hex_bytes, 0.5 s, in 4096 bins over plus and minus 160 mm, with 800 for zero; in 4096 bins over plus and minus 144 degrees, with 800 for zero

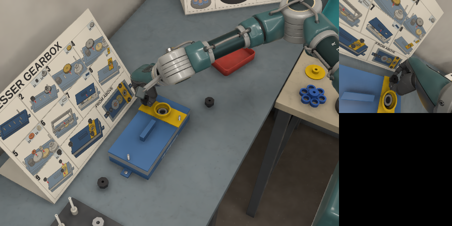R -67 966 791, 1 100 0, -71 0 70, 11, tips 16 28 124, 15 65 125, 6 43 71, -10 40 63, -21 39 56. Base. Camera 1043, 0 79 61, 100 0 0

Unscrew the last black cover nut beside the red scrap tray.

80E7F68017FE7FD59DFFF8008008008008008008028027CA8018007DF8008107D1800800800
